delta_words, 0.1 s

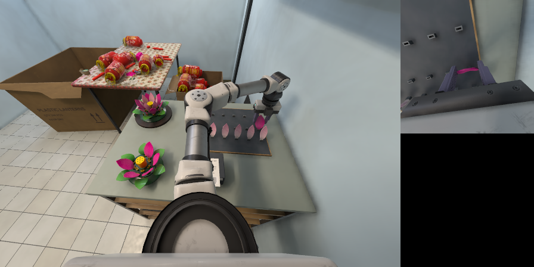R 322 508 513, 1 100 1, 100 -1 -9, 47. Base. Head 0 50. Camera 569, 0 77 64, 100 0 0

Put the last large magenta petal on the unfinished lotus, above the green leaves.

R up 4 near 1 close 6 B500500500
